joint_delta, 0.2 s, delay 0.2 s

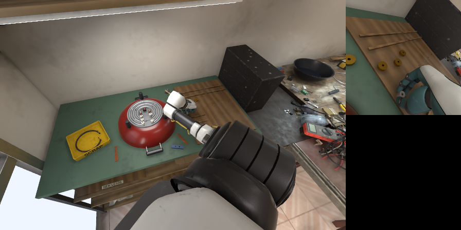R joints 4 33 75 -4 -86 98, 342 -580 26, -1 0 -100, -21 -98 0, 7, tips 15 37 125, 24 58 125, 6 59 125, -9 40 60, -21 40 54. Torso joints 455. Base. Head -51 51. Camera 38 -65 732, 40 -49 -78, -78 -63 0

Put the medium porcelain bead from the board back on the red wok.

R477513618511435459493t500506499i499497499m500497499r500501499l500501499 B500500500
